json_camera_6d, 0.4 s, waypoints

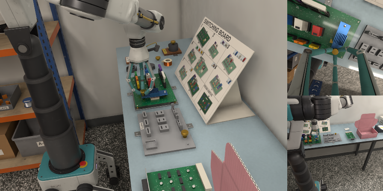R -4 -18 1104, 9 84 53, -4 54 -84, 18, tips 0 -15 198, 13 9 199, -13 7 198. Base. Camera 616, -9 -84 -53
{"arm": {"position": [-0.004, -0.018, 1.104], "rotation": [0.995, -0.053, -0.080, -0.038, 0.539, -0.842], "gripper": 0.018, "thumb": [0.000, -0.015, 0.198], "index": [0.013, 0.009, 0.199], "middle": [-0.013, 0.007, 0.198]}, "base": [0.000, 0.000, 0.000]}

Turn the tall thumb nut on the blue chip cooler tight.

{"arm": {"position": [-0.004, -0.018, 1.104], "rotation": [0.956, 0.081, -0.282, -0.280, 0.537, -0.796], "gripper": 0.025, "thumb": [0.000, 0.009, 0.188], "index": [-0.022, -0.009, 0.181], "middle": [0.019, -0.014, 0.182]}, "base": [0.000, 0.000, 0.000]}
